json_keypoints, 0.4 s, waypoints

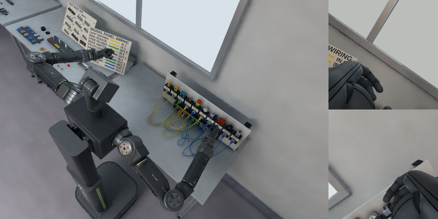R 507 -403 389, 55 79 -26, 82 -57 0, 14, tips 14 20 91, 14 58 92, 5 37 63, -8 33 55, -18 33 50. L 508 398 389, 56 -79 -26, -82 -58 0, 14, tips 14 -21 91, 14 -58 91, 5 -37 62, -8 -33 56, -18 -33 50. Base. Camera -255 -548 1390, 52 31 -79, 64 -76 13
{"right": {"points": [441.1, -498.5, 420.0, 493.2, -393.5, 388.8, 521.4, -413.2, 388.8], "thumb": [13.7, 20.4, 91.0], "index": [14.3, 57.8, 92.0], "middle": [4.9, 36.8, 62.8], "ring": [-8.5, 33.5, 55.2], "little": [-17.7, 33.3, 49.7]}, "left": {"points": [440.9, 492.5, 420.6, 493.6, 388.0, 389.2, 521.5, 407.6, 389.2], "thumb": [13.9, -20.8, 90.8], "index": [14.1, -58.2, 91.4], "middle": [4.7, -37.0, 62.4], "ring": [-8.1, -33.5, 55.6], "little": [-17.9, -32.6, 50.0]}, "base": [0.0, 0.0, 0.000]}

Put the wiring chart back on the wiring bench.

{"right": {"points": [439.1, -498.2, 420.7, 491.2, -393.3, 389.7, 519.5, -413.0, 389.8], "thumb": [13.7, 20.1, 91.0], "index": [14.3, 57.6, 92.0], "middle": [4.9, 36.9, 62.9], "ring": [-8.5, 33.4, 54.6], "little": [-18.3, 33.4, 49.1]}, "left": {"points": [439.0, 493.0, 421.3, 491.7, 388.4, 390.1, 519.7, 408.1, 390.2], "thumb": [13.9, -20.8, 90.9], "index": [14.2, -58.9, 91.3], "ring": [-8.1, -33.4, 55.6], "little": [-17.5, -32.7, 49.4]}, "base": [0.6, 77.8, 0.000]}
